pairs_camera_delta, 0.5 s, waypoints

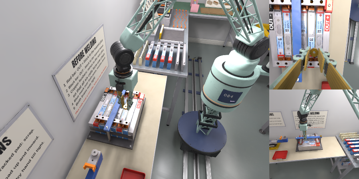R -51 89 908, 1 71 71, 94 24 -26, 27. Camera 904, 0 -72 -70

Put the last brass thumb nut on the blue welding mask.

position x=-78 y=+58 z=-73 rotation rx=-0.8 ry=-30.1 rz=-27.9 grip=-27
